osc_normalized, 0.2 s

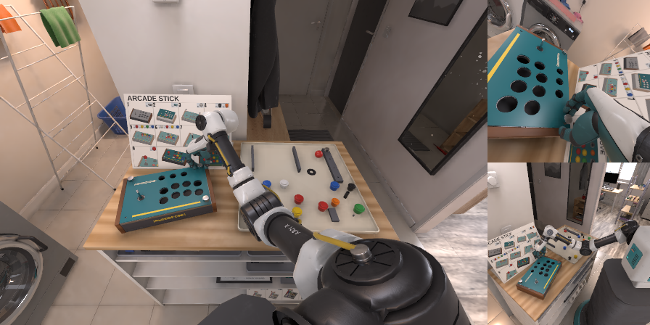R 601 -268 74, -1 -1 -100, 72 69 -2, 27, tips 15 26 125, 24 68 125, 6 68 125, -10 40 66, -21 39 60. Base. Head -38 42. Camera 71 -56 611, 57 -45 -69, -61 -79 1

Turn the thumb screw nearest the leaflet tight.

[0.004, -0.003, 0.000, 0.003, 0.000, 0.495, 0.64, 0.000, 0.020, 0.000, 0.000, -0.013, 0.000, 0.000, -0.013, 0.000, 0.000, 0.000, 0.000, 0.000, 0.000, 0.000, 0.000, 0.000, 0.000, 0.000, 0.000]
